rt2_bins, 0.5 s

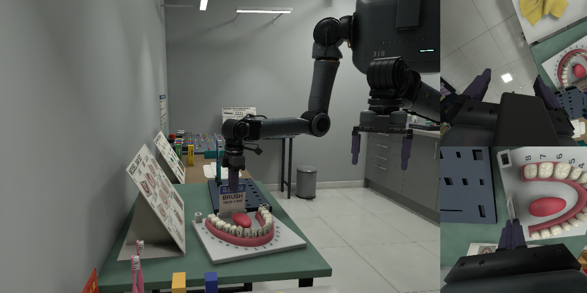R 363 -487 134, -2 -4 -100, 67 75 -5, 3. L 463 -34 299, 0 0 -100, 0 -100 0, 94. Base. Camera 1256 -13 467, -85 -50 -18, -51 86 -1

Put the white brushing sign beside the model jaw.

0 127 125 126 134 123 128 254 128 128 128 128 128 128 0 128 128 128
